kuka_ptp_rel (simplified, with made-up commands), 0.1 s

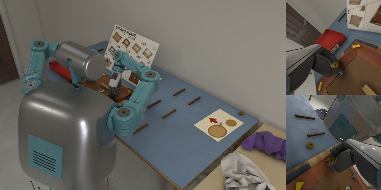R joints 111 1 -88 67 126 -107 -108, 471 10 53, 0 0 -100, -100 0 0, 17, tips 15 30 124, 24 62 125, 6 62 125. L joints 128 40 -109 111 73 -103 127, 564 252 53, 0 0 -100, -50 -87 0, 18, tips 15 -31 124, 24 -63 126, 6 -63 125. Torso joints 125. Base. Camera -614 -684 973, 73 35 -58, 44 -90 0

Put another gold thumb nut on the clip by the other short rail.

R: PTP_REL {A1 -0.16, A2 0.18, A3 0.02, A4 0.21, A5 -0.01, A6 0.47, A7 0.64}
R: GRIP(1.5)
R: SET_thumb({thumb_x 0.6, thumb_y -2.2, thumb_z 1.7})
L: PTP_REL {A1 -0.06, A2 0.32, A3 -0.08, A4 0.43, A5 -0.52, A6 0.49, A7 -0.73}
L: GRIP(2.4)
L: SET_thumb({thumb_x 0.5, thumb_y 1.2, thumb_z 0.3})
